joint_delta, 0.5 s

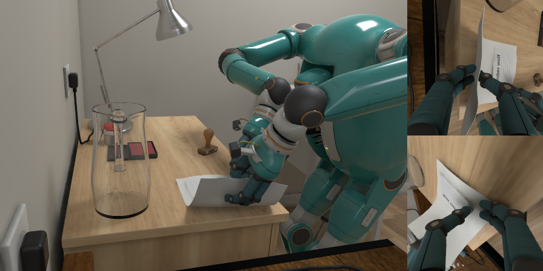R joints 97 9 -81 87 42 -73 -104, 465 212 23, 51 28 -81, -71 -40 -58, 15, tips 0 -16 145, 12 16 146, -12 15 147. L joints 74 91 -73 94 -61 45 -79, 534 365 50, 31 -42 -85, -1 -90 44, 0, tips 0 7 147, 12 -6 148, -12 -8 148. Torso joints 442. Camera 779 946 372, -27 -91 -31, -96 27 5

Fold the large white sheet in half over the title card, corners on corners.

R500499499498499501500502t500500500i500501500m500504501 L659451417629160629833500t500492497i500508497m500508497
